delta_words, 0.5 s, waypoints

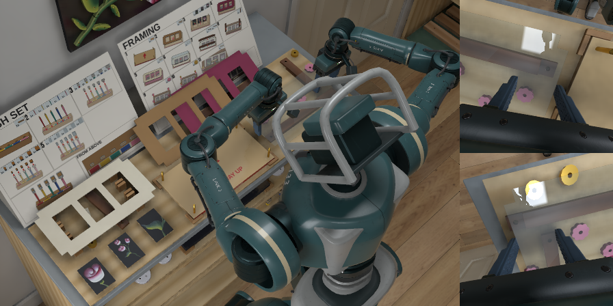R 338 1552 1291, -9 99 -8, -74 -12 -66, 63. L 159 1549 1131, 8 99 7, -74 11 -66, 62. Base. Camera 1588, 3 83 55, 100 -3 0

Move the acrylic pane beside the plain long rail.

R right 1 up 2 away 1 tipaway 0 open 8 L left 2 up 2 near 3 open 15 B500500500
